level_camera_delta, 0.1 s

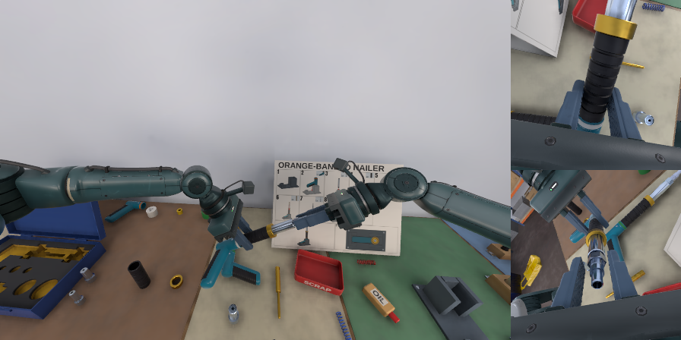R 108 304 285, -84 54 7, 34 42 84, 29. L -18 385 298, 52 85 -5, -9 0 -100, 29. Base. Camera 529, 0 50 87, 100 0 0

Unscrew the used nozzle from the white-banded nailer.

R500500500500500500473 L500498500500500500472
